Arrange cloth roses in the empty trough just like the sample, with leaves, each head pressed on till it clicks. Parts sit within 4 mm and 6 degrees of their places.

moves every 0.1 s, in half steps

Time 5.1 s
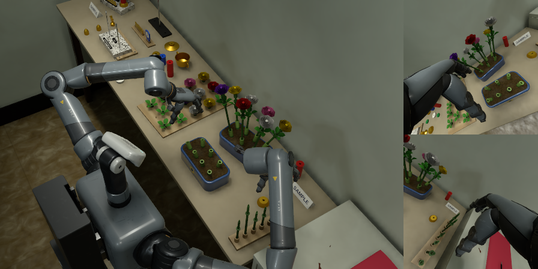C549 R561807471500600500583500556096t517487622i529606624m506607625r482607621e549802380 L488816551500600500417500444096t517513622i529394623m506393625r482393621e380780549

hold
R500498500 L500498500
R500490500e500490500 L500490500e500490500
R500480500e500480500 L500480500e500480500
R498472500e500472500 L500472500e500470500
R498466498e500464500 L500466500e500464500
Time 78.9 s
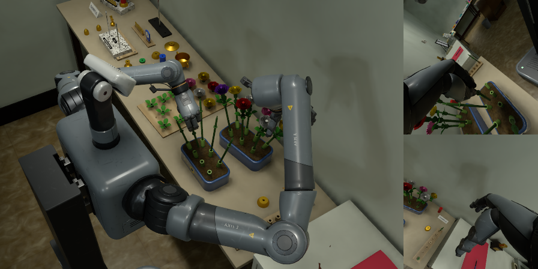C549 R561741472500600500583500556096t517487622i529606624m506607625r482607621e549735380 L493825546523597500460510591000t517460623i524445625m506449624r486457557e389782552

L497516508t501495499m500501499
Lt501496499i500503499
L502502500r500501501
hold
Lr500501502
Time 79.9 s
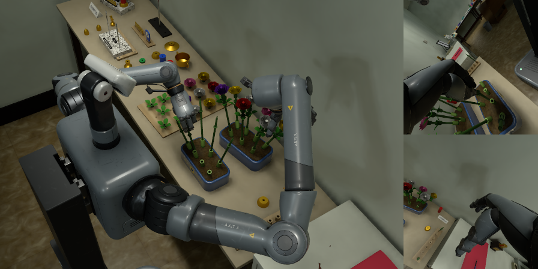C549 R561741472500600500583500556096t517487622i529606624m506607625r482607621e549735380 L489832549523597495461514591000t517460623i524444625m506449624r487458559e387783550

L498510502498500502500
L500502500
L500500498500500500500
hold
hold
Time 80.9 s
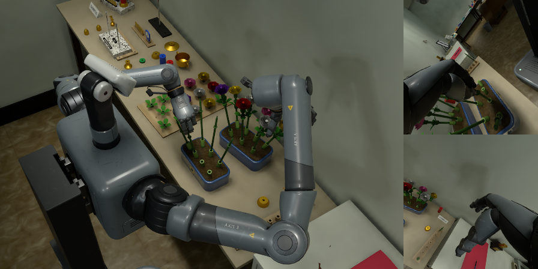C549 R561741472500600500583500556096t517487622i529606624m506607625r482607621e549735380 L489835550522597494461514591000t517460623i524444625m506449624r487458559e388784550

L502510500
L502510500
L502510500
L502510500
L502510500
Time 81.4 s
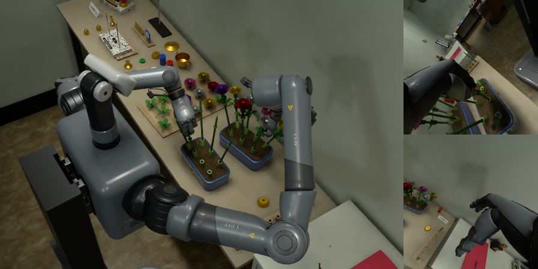C549 R561741472500600500583500556096t517487622i529606624m506607625r482607621e549735380 L490837550522597494461514591000t517460623i524444625m506449624r487458559e389785549

L502510500
L502508500
L502508500
L502510500
L502510500
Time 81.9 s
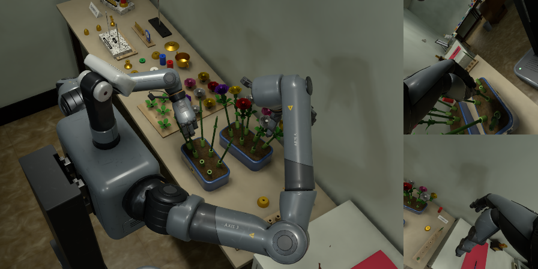C549 R561741472500600500583500556096t517487622i529606624m506607625r482607621e549735380 L490840550522597494461514591000t517460623i524444625m506449624r487458559e390786549

L502508500
L500506500
L500506500
L500506500
L502504500
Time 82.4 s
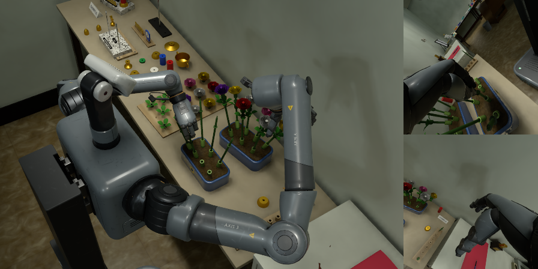C549 R561741472500600500583500556096t517487622i529606624m506607625r482607621e549735380 L491842550522597494461514591000t517460623i524444625m506449624r487458559e390787549

L502502500
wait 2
Lt500498499i500502499
Lt500501500i500501500m500500501
Li500499500m500499500
Lt500501500i500498500m500498500
Lt500502500i500497500m500497500
Lt500503500i500497500m500496500
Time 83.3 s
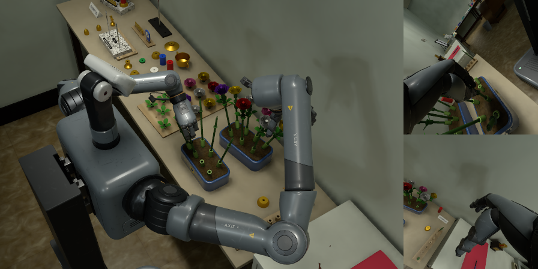C549 R561741471500600500583500556096t517487622i529606624m506607625r482607621e549735380 L491842550522597494461514591000t517462623i524443625m506448624r487458559e391787549

Lt500509500i501491500m500487500r500501503
Lt500509500i501489499m500484500r500501505
Li501490499m500484500r500501505
Lt500504500i500498500m500495501r500500504
Lm500501501r500500503
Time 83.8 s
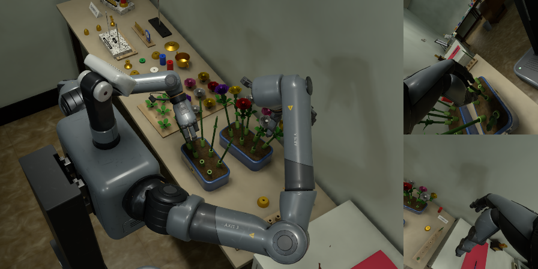C549 R561741472500600500583500556096t517487622i529606624m506607625r482607621e549735380 L491842550522597494461514591025t517471623i526431624m506430624r487460564e391787549

Li500503500
Li500502500m500503500
hold
L498490498
L492472499
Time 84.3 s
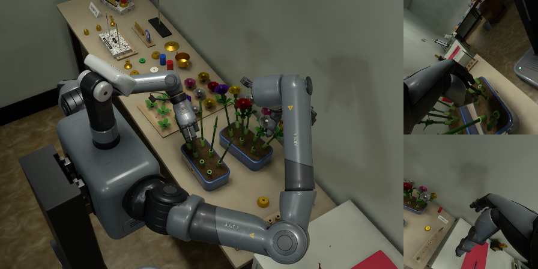C549 R561741472500600500583500556096t517487622i529606624m506607625r482607621e549735380 L491842550522597494461514591022t517472623i525434625m506434624r487460566e390787549

L490458499
L490456499
L497458488500502500500
L511462469
L528468443500504504500
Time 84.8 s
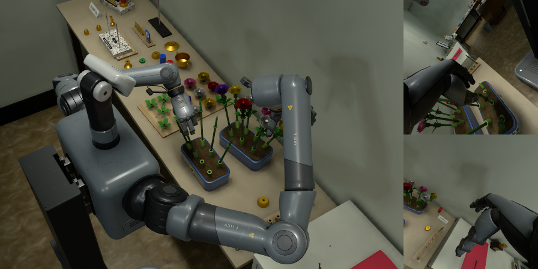C549 R561741472500600500583500556096t517487622i529606624m506607625r482607621e549735380 L489832548522597494461514591022t517472623i525434625m506434624r487460566e388783550

L541472419503508506500
L552478406503510506500
L555484401503512506500
L555494401503512506500
L553504401503512506500
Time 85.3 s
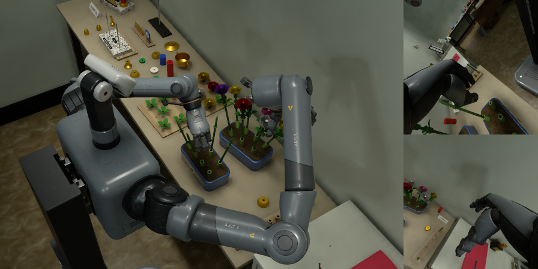C549 R561741471500600500583500556096t517487622i529606624m506607625r482607621e549735380 L502826522516599495470509595022t517472623i525434625m506434624r487460566e403788552

L554516403503510506500
L556524405503510506500
L556528405503512506500
L554530405503512506500
L554528405503510506500
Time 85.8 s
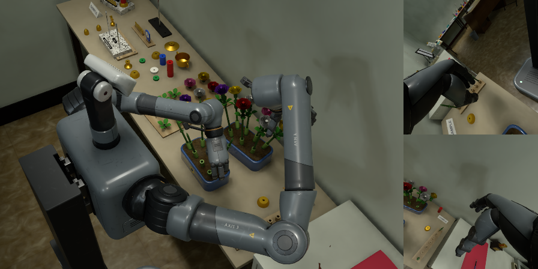C549 R561741472500600500583500556096t517487622i529606624m506607625r482607621e549735380 L515831498509600497479505598022t517472623i525434625m506434624r487460566e427795547

L554524403503510506500
L554522403505510506500
L554520403503510506500
L550520410502510504500
L545518420502510504500
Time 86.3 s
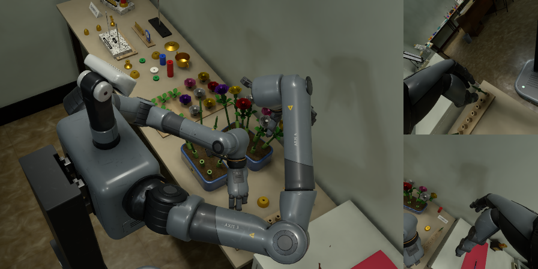C549 R561741471500600500583500556096t517487622i529606624m506607625r482607621e549735380 L531839470502600500489500599022t517472623i525434625m506434624r487460566e451797534

L532518444
L515522472500502500500
L503520494
hold
L498502502
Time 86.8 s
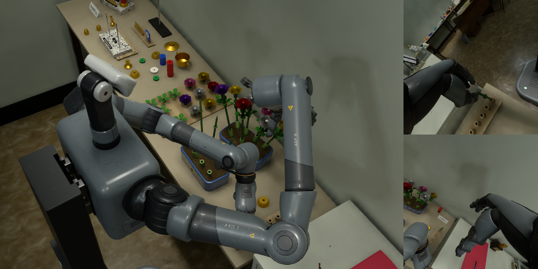C549 R561741472500600500583500556096t517487622i529606624m506607625r482607621e549735380 L535843462501600501492499600022t517472623i525434625m506434624r487460566e458796528

hold
hold
L500514502498502500500
L498530504496502500500
L496538504
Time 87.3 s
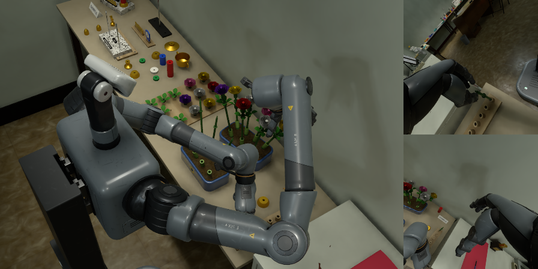C549 R561741471500600500583500556096t517487622i529606624m506607625r482607621e549735380 L535845462501600500493500600022t517472623i525434625m506434624r487460566e457797527

L498536502
L500534500
L500530498
L500518498
hold
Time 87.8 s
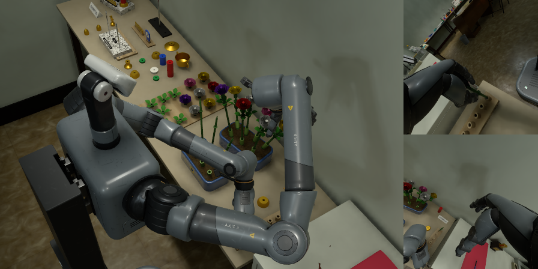C549 R561741471500600500583500556096t517487622i529606624m506607625r482607621e549735380 L535855463501600499493501600022t517472623i525434625m506434624r487460566e456799525

hold
hold
Lt500496500i500504500m500505500
hold
Lt500496500i500505500m500505500
Lt500496500i500505500m500505500
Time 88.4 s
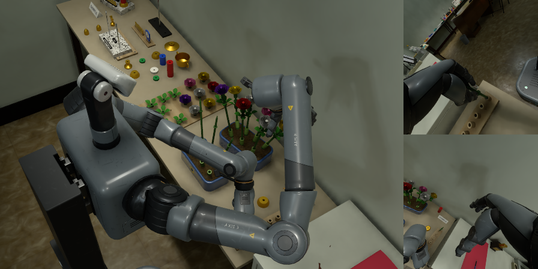C549 R561741471500600500583500556096t517487622i529606624m506607625r482607621e549735380 L535855463501600499493501600013t517468623i525438625m506439624r487460566e456799525

Lt500496500i500505500m500505500
Lt500496500i500505500m500505500
Lt500496500i500505500m500505500
Lt500496500i500505500m500505500
Lt500496500i500505500m500504500
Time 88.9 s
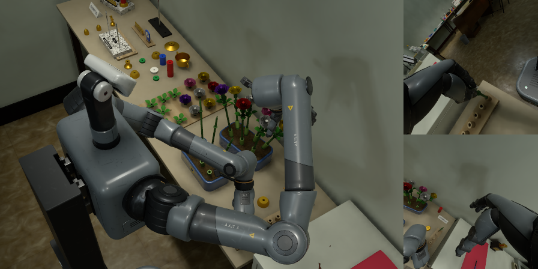C549 R561741471500600500583500556096t517487622i529606624m506607625r482607621e549735380 L535854463501600499493501600001t517463624i524445625m506447625r487460566e456799525

Lt500499499i500501499m500501499
Lt501495498i500502498m500502498r500500499
Lt501492497i500503498m500503498r500500497
Lt501493498
Lr500500497
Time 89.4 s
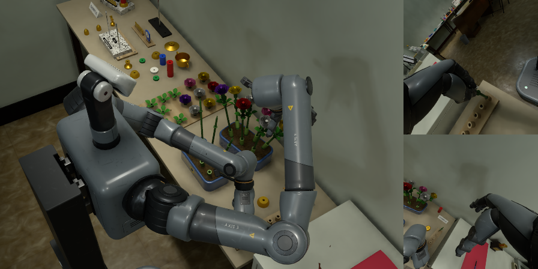C549 R561741471500600500583500556096t517487622i529606624m506607625r482607621e549735380 L535855463501600499493501600000t517461623i524446624m506448624r487460564e456799525

Lr500500497
hold
Lr500500497
L500490500
L500470500r500499497
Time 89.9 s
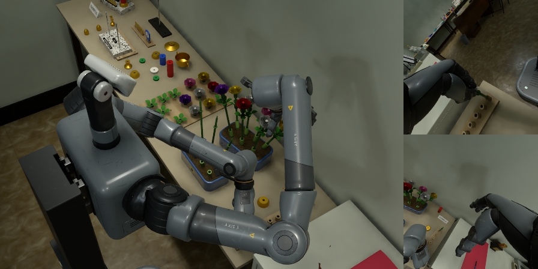C549 R561741471500600500583500556096t517487622i529606624m506607625r482607621e549735380 L535853463501600499493501600000t517461623i524446624m506448624r487459560e456799525

L500458502
L498456502
L493454511502498500500r500499498
L485446530504496498500
L477436547506496497500
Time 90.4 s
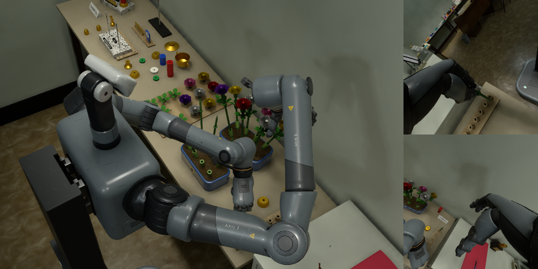C549 R561741471500600500583500556096t517487622i529606624m506607625r482607621e549735380 L534841466502600501491499600000t517461623i524446624m506448624r487458557e455797531

L469430562506494497500
L462430571508494497500
L458436577508494497500
L457444583508494497500
L456454588508492497500
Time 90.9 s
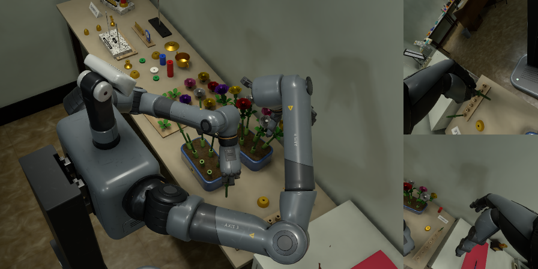C549 R561741471500600500583500556096t517487622i529606624m506607625r482607621e549735380 L522822488506599508485493599000t517461623i524446624m506448624r486458556e443792545

L454464592508492497500
L452474594508494497500
L452482596508494497500
L453490598508494497500
L455498600508494497500e424480519
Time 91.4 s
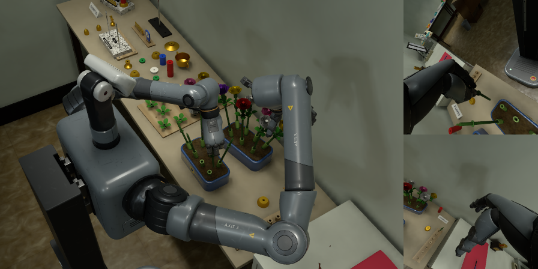C549 R561741472500600500583500556096t517487622i529606624m506607625r482607621e549735380 L511817511509598515479487597000t517461623i524446624m506448624r486458556e423786555

L457504599508494497500
L460516593506494499500
L469528584504496500500
L481540565
L492544537
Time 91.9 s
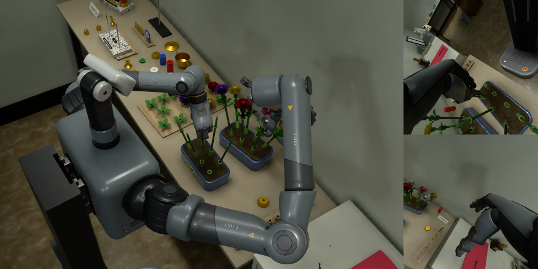C549 R561741472500600500583500556096t517487622i529606624m506607625r482607621e549735380 L502824536510598519474484595000t517461623i524446624m506448624r486458556e407782557

L500534516
L502516504502500500500
hold
hold
hold
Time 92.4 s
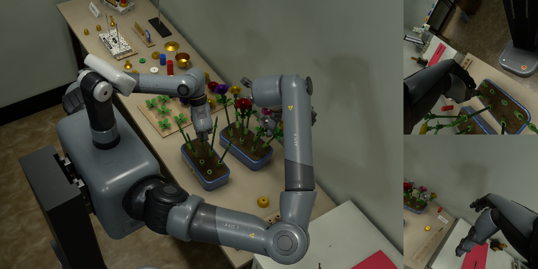C549 R561741471500600500583500556096t517487622i529606624m506607625r482607621e549735380 L503827537510597520474483595000t517461623i524446624m506448624r486458556e407782557

L494506487498500500500
L491512475
L490514469498500498500
L490516469496500498500
L494518479
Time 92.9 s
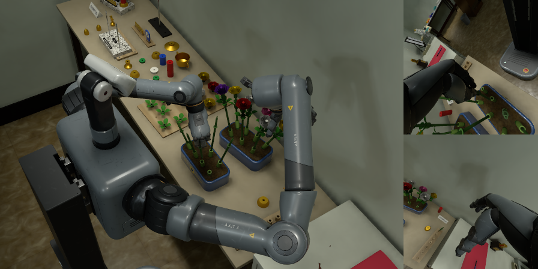C549 R561741471500600500583500556096t517487622i529606624m506607625r482607621e549735380 L500830530511598517474486596000t517461623i524446624m506448624r486458556e405784555

L497520490
L500514498
hold
hold
hold
hold
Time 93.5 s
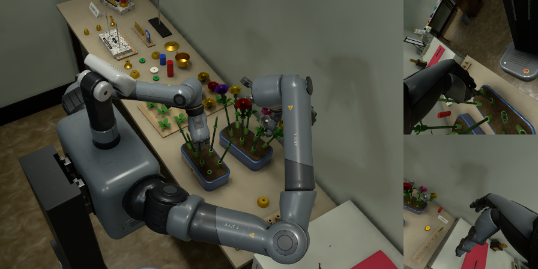C549 R561741472500600500583500556096t517487622i529606624m506607625r482607621e549735380 L500833530511598517474486596000t517461623i524446624m506448624r486458556e404785554

L500504500
L502508502500502500500
L502510502
L502510502
L500510502
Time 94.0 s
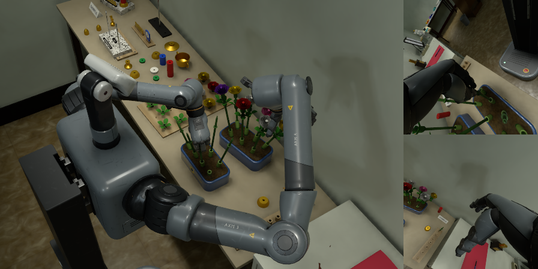C549 R561741472500600500583500556096t517487622i529606624m506607625r482607621e549735380 L501835530511598517475486596000t517461623i524446624m506448624r486458556e405786554

L500510502
L500510502
L500510502
L500510502
L500510502
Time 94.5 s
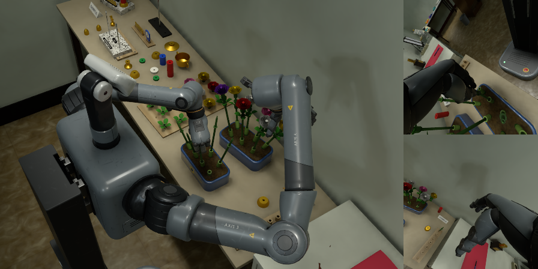C549 R561741472500600500583500556096t517487622i529606624m506607625r482607621e549735380 L501837530511598517475486596000t517461623i524446624m506448624r486458556e405787554

L500510502
L500510502
L502510502
L502508502
L500506502
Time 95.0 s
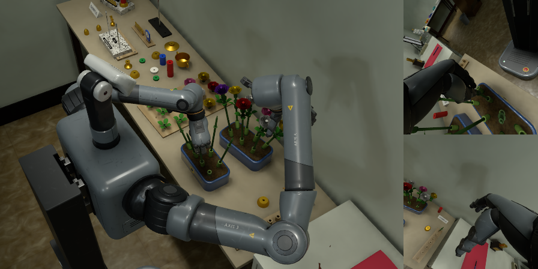C549 R561741471500600500583500556096t517487622i529606624m506607625r482607621e549735380 L501840531511598517475486596000t517461623i524446624m506448624r486458556e405787553

L500506502
L500506502
L500506500
L500506500
L500506502
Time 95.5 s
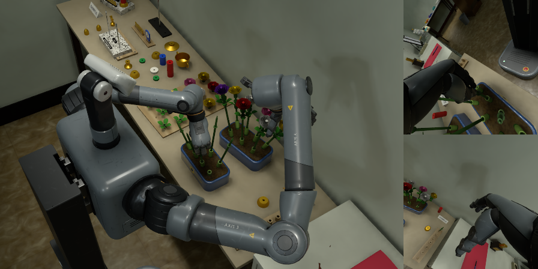C549 R561741472500600500583500556096t517487622i529606624m506607625r482607621e549735380 L501842531511598517475486596000t517461623i524446624m506448624r486458556e405788553

hold
L500500500
hold
hold
hold
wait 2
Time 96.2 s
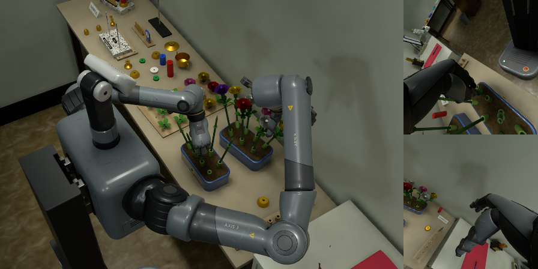C549 R561741471500600500583500556096t517487622i529606624m506607625r482607621e549735380 L501842531511598517475486596000t517461623i524446624m506448624r486458556e405788553

Lr500499500
Lt500498499i500500499m500499499r500500502
Lt500505500i501494500m500492500r500501505
Lt500510501i501489501m500487501r500503507
Lt500511501i501489501m500487501r500502507
Lm500492501r500500506
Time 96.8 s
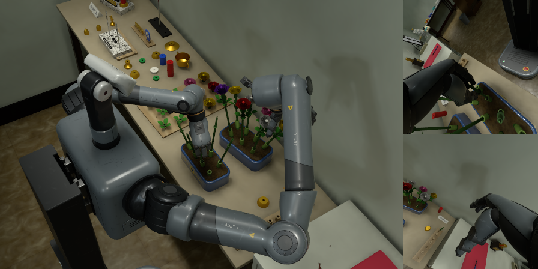C549 R561741472500600500583500556096t517487622i529606624m506607625r482607621e549735380 L501842532511598517475486596016t517469623i525436625m506436625r487460563e405788553

Li500497500m500497500r500500504
Lr500500502
hold
hold
L500496500
L498482496
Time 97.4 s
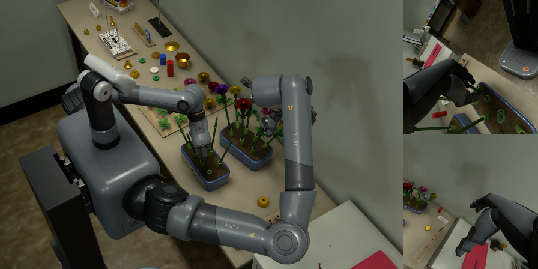C549 R561741472500600500583500556096t517487622i529606624m506607625r482607621e549735380 L501842532511598517475486596023t517473623i525433625m506433625r487460567e405788553

L495466492
L495460491
L499460490
L514468484498494500500
L536478476498486500500
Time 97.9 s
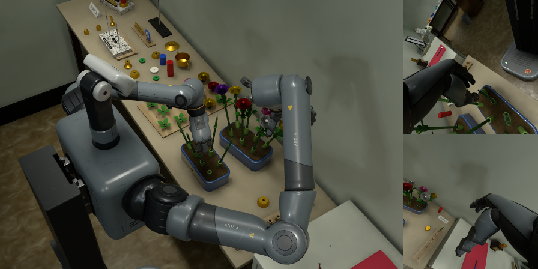C549 R561741471500600500583500556096t517487622i529606624m506607625r482607621e549735380 L502832529511598517473487595023t517473623i525433625m506433625r487460567e406786554

L560486463496476500500
L581486455494470501500
L591486450494466501500
L593488447494466499500
L593490449494466499500
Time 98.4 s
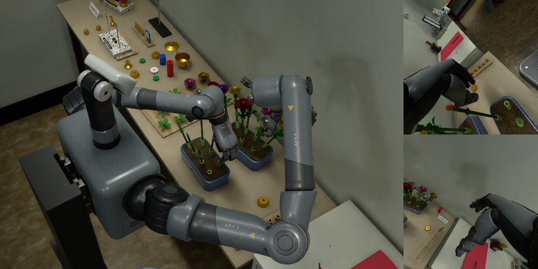C549 R561741471500600500583500556096t517487622i529606624m506607625r482607621e549735380 L525828515505599513446491584023t517473623i525433625m506433625r487460567e424792550

L595490453494466499500
L596494457494466499500
L598500461494466499500
L599510465494466499500
L599520465494466499500
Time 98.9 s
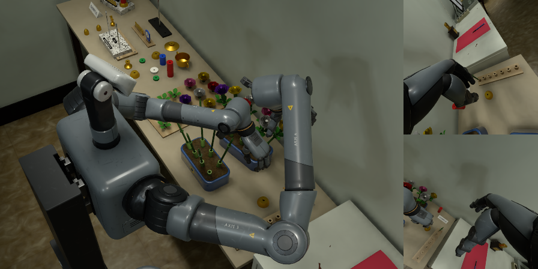C549 R561741472500600500583500556096t517487622i529606624m506607625r482607621e549735380 L548828505501600509425495566023t517473623i525433625m506433625r487460567e446795540

L596526463494464497500
L594530461494464497500
L592534459494466499500e569482450
L588536458494466499500e570462462
L579532467496470496500e560466457
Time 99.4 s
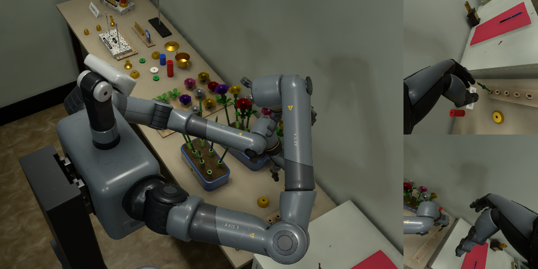C549 R561741471500600500583500556096t517487622i529606624m506607625r482607621e549735380 L576837492499600502407498536023t517473623i525433625m506433625r487460567e466790526

L563528473498476496500e547480448
L536528484498484498500
L513528494
L500520502
L498508502
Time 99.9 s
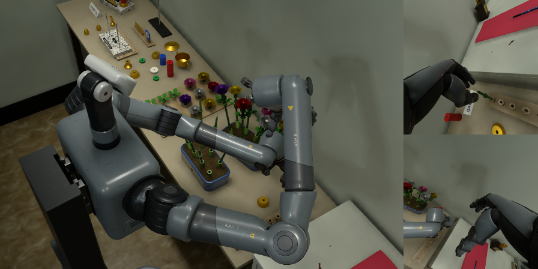C549 R561741471500600500583500556096t517487622i529606624m506607625r482607621e549735380 L582843489500600500404500527023t517473623i525433625m506433625r487460567e473788517

hold
hold
L500516496
L497532494500500498500
L497538494
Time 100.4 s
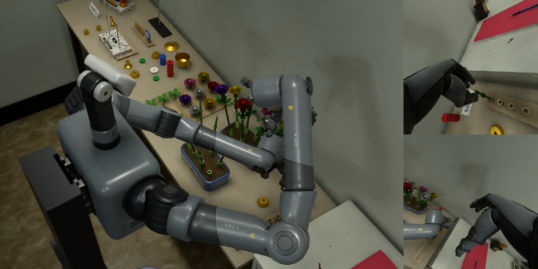C549 R561741471500600500583500556096t517487622i529606624m506607625r482607621e549735380 L582847488500600500404500527023t517473623i525433625m506433625r487460567e472789516

L498538498
L500536500
L500532500
L500518500
hold
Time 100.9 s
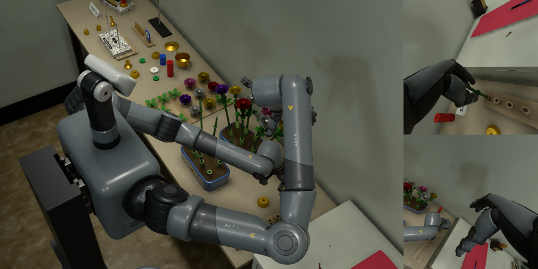C549 R561741471500600500583500556096t517487622i529606624m506607625r482607621e549735380 L582855488501600500404501527023t517473623i525433625m506433625r487460567e473790513

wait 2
Lt500495500i499506500m500505500
hold
Li499506500m500505500
Lt500496500i499506500m500505500
Lt500496500i499506500m500505500
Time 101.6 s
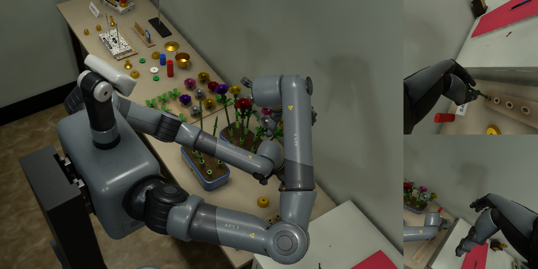C549 R561741471500600500583500556096t517487622i529606624m506607625r482607621e549735380 L582855488501600500404501527011t517467624i525440625m506439625r487460567e473790513

Lt500496500i499506500m500505500
Lt500496500i499506499m500505500
Lt500496500m500505500
Lt500496500m500505500
Lt500498499m500501499
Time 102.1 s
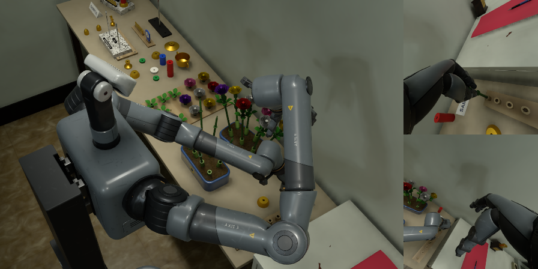C549 R561741471500600500583500556096t517487622i529606624m506607625r482607621e549735380 L582855488501600500404501527000t517463624i524447625m506446625r487460567e473790513

Lt500494498i500503499m500502498r500500498
Lt500493497i500504498m500503497r500500497
Lt501492498i500504499m500504498
Lt501493498r500500497
Lr500500497
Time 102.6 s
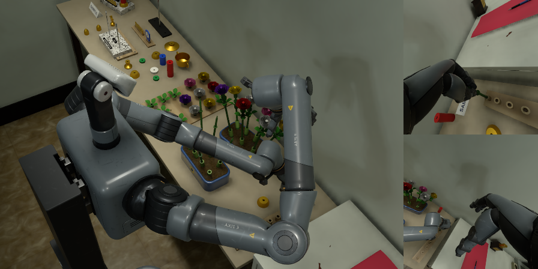C549 R561741471500600500583500556096t517487622i529606624m506607625r482607621e549735380 L582855488501600500404501527000t517461623i524449624m506446624r487460564e473790513

Lm500505498r500500497
Li500503499r500500497
L500490500
L500472500r500499497
L500460500
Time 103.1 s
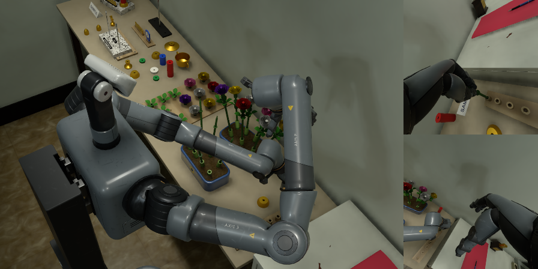C549 R561741471500600500583500556096t517487622i529606624m506607625r482607621e549735380 L582852488501600500404501527000t517461623i524450624m506446625r487459559e472790514

L498458502
L487454506r500499498
L469450512502502500500
L450444518506506501500
L434436520511516505500e461500563
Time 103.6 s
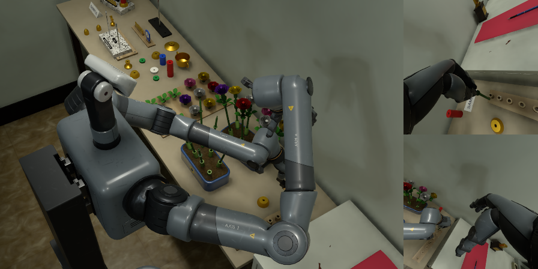C549 R561741471500600500583500556096t517487622i529606624m506607625r482607621e549735380 L576839490501600502404500529000t517461623i524450624m506446625r487458556e467791523

L422436521515522506500e459492567
L413440518517524508500
L407450518519524508500
L404464521519524508500
L400480525517524508500
